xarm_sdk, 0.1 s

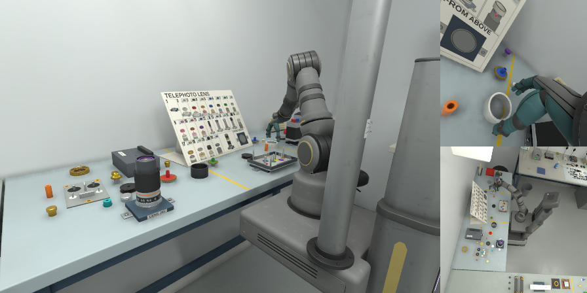R 465 -331 46, 0 0 -100, 94 -35 0, 73, tips 13 -4 104, 20 81 105, 6 82 105. Base. Camera -224 598 314, 73 -62 -27, -65 -76 2
arm.set_servo_cartesian([464.7, -330.5, 45.8, 179.9, 0.2, 69.6])
arm.set_gripper_position(766)
arm.move_thumb(13.2, -3.6, 104.1)
arm.move_index(20.3, 81.5, 105.0)
arm.move_middle(5.6, 81.8, 105.0)
base.move(0.0, 0.0, 0.0)

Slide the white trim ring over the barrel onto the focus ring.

arm.set_servo_cartesian([465.9, -324.1, 23.4, 180.0, 0.0, 69.6])
arm.set_gripper_position(770)
arm.move_thumb(13.2, -3.4, 104.2)
arm.move_index(20.4, 81.8, 105.0)
arm.move_middle(5.6, 82.5, 105.0)
base.move(0.1, 0.1, 0.0)
